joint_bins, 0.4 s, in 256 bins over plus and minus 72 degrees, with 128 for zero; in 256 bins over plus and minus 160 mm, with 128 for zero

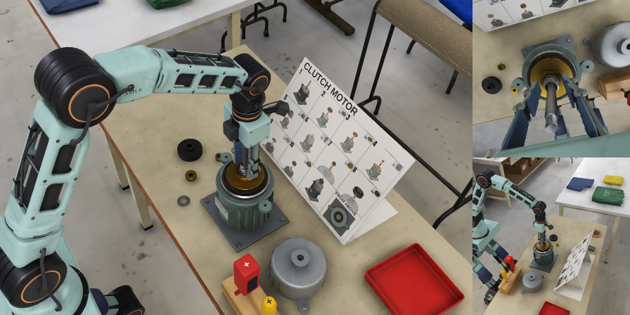R joints -12 27 -6 94 4 59 4, 536 62 216, 0 0 -100, 1 -100 0, 46. Torso joints 306. Base. Camera 141 -516 1130, 33 52 -79, 84 -54 0

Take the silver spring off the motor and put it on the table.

128 128 128 128 128 128 128 27 128 128 128 128
